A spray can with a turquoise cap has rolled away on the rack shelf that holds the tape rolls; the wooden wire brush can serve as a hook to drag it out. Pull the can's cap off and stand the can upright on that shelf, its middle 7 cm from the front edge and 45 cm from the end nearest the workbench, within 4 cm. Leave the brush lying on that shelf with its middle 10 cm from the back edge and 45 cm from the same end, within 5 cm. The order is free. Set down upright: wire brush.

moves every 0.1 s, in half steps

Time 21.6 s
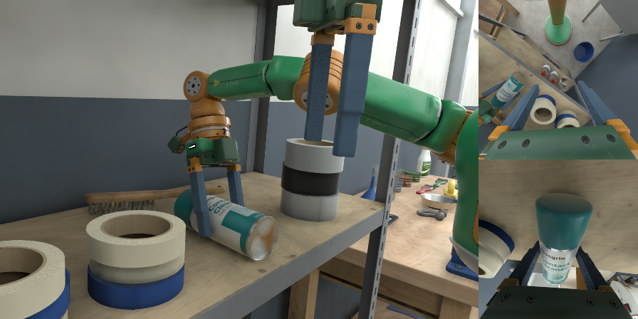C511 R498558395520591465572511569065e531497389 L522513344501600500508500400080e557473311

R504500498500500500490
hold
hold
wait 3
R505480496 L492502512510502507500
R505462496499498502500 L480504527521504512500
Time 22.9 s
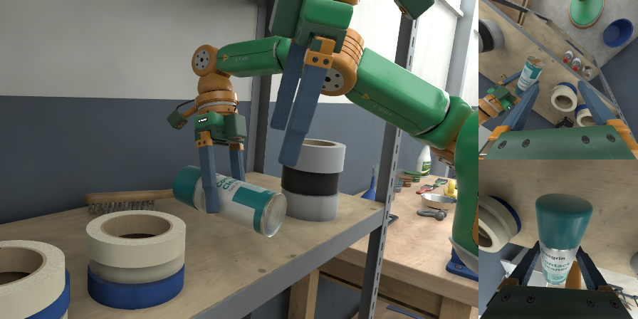C511 R500548393516593466555520581065e534489385 L512515357485594530501530405080e556472302

R511488491495466518500 L461504551536506519500
R511490491495466518500e514478493 L463502550536506519500
R511490491495468518500 L465502549534506520500
R511490491495468518500 L474500540529504517500e487512484
R512490489495468518500 L481498528523502513500e489510491
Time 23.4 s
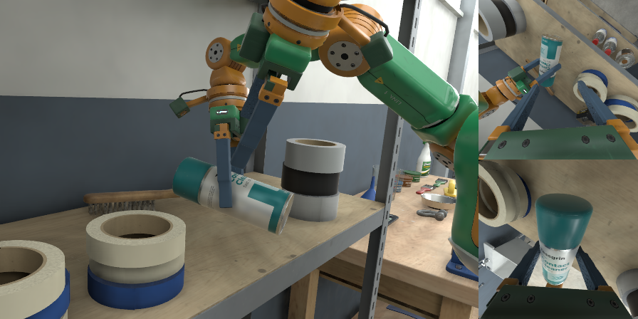C511 R501546391510594466524531592065e538482382 L502516370474578556489556418080e552475297

R512492489495468518500 L491500513513502509500e492508494
R512492489495468518500e504494486 L498500503
R511490491495468518500 L501500498502500501500
R509492489495468518500
R510492488496466517500
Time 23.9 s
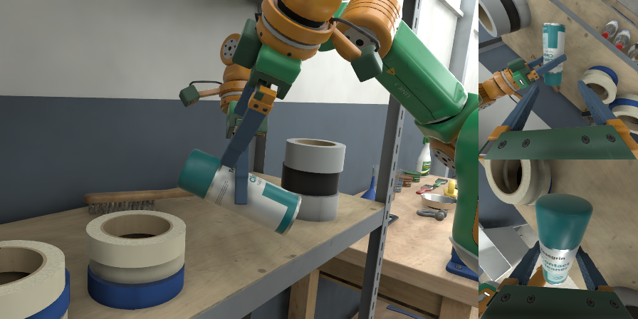C511 R503544389504593465494535593065e541478378 L500516372472574561487560421080e551475296

R512492489496468517500
R512492489495468518500
R512492489495468518500
R511490491495466518500
R509490489495466518500
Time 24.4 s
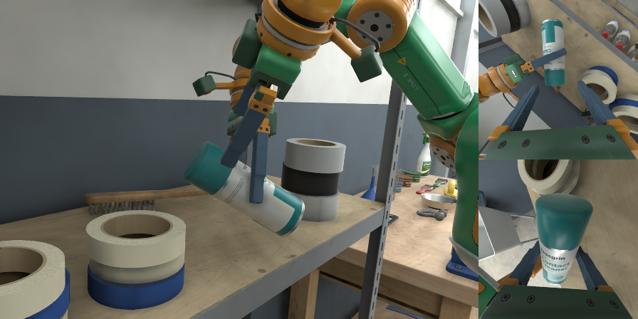C511 R505543387499592461458535584065e545475378 L500516372472574561487560421080e551475296

R509492489495468518500
R512492489495468518500
R512492489495468518500e505498496
R512492489495470518500e503500495
R509492489497474515500 L505498496
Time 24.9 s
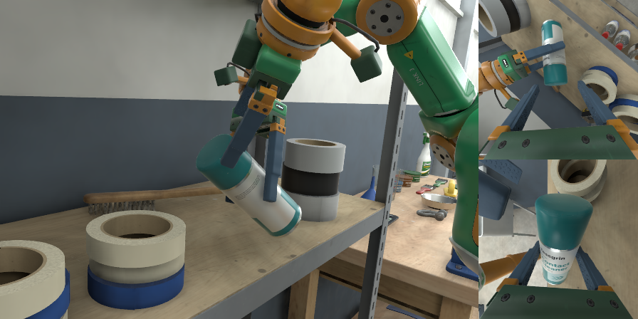C511 R507541385495590456430528566065e547472378 L500516372472574561487560421080e551476296

R508494491498480511500
R506496494498488506500
L504500498
hold
hold
hold
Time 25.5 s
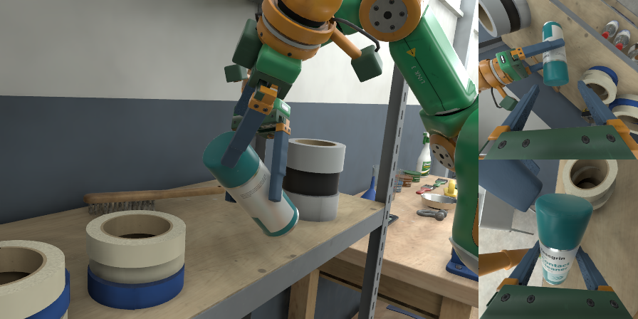C511 R507541384494589454423525558065e548472378 L500516372472574561487560421080e551476296

hold
L505500496
L508500496
hold
L506498494
hold
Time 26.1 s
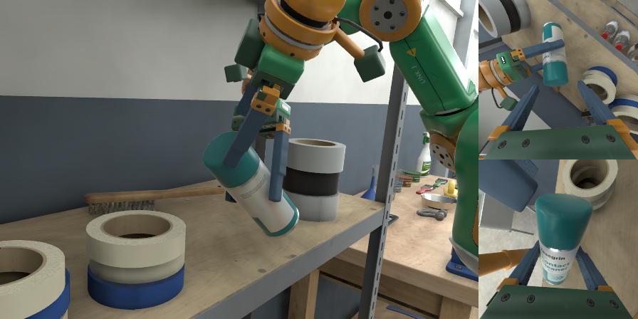C511 R507541384494589454423525558065e548472378 L501516372472574561487560421080e552475295

hold
L503514517
L502528533
L499532535
L494530527
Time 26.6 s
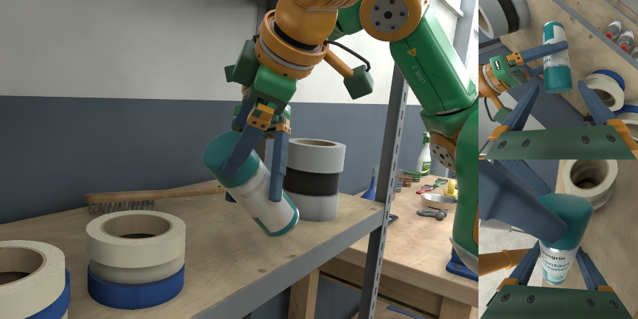C511 R507541384494589455423525558065e548472378 L500521378472574561487560421080e550477300

L493528522
L492528519
L495524516
L497518512499500502500
L501508506
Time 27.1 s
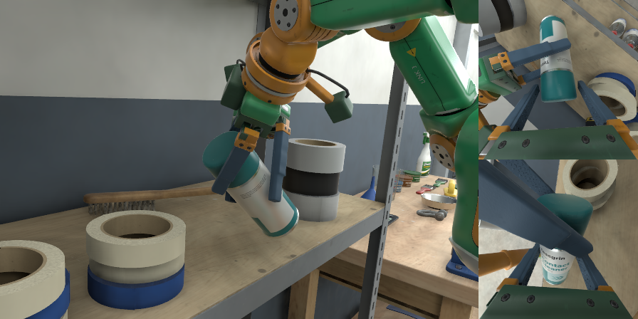C511 R507541384494589455423525558065e548471378 L498527383472574561487560421080e547482305

hold
hold
hold
L505500496502500501460
L504500498500500500460
